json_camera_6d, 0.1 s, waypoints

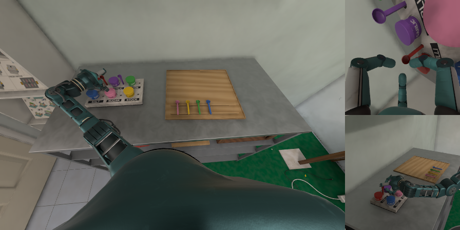R -418 -224 660, -5 -49 87, -84 49 23, 34, tips 0 -26 136, 22 13 137, -22 13 136. Base. Camera 546, 0 -54 -84
{"arm": {"position": [-0.418, -0.224, 0.660], "rotation": [0.534, 0.726, 0.433, -0.844, 0.485, 0.227], "gripper": 0.034, "thumb": [0.000, -0.026, 0.136], "index": [0.022, 0.013, 0.137], "middle": [-0.022, 0.013, 0.136]}, "base": [0.000, 0.000, 0.000]}

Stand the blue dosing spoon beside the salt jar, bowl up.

{"arm": {"position": [-0.418, -0.235, 0.642], "rotation": [0.534, 0.722, 0.439, -0.844, 0.486, 0.227], "gripper": 0.034, "thumb": [0.000, -0.025, 0.136], "index": [0.022, 0.013, 0.136], "middle": [-0.022, 0.013, 0.136]}, "base": [0.000, 0.000, 0.000]}
